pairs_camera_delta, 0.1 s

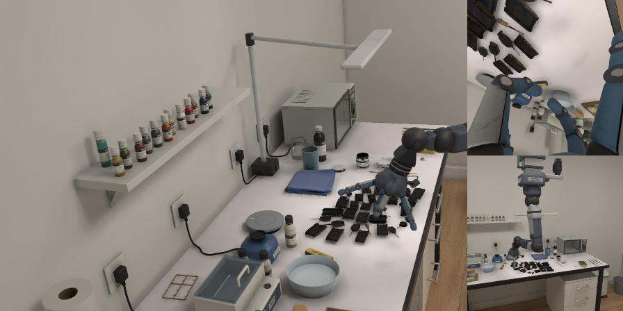R 416 172 1627, -34 85 39, -32 29 -90, 18, tips 0 -18 132, 115 0 129, 0 17 132, -115 0 129. Base. Camera 1731, -13 -91 -40

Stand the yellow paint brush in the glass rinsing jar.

position x=+0 y=+0 z=+0 rotation rx=-0.1 ry=+0.0 rz=+0.0 grip=+1 thumb thumb_x=+0 thumb_y=+0 thumb_z=+0 index index_x=-1 index_y=+0 index_z=+0 middle middle_x=+0 middle_y=+0 middle_z=+0 ring ring_x=+1 ring_y=+0 ring_z=+0 | base forward=+64 left=-2 turn_left=-0.1
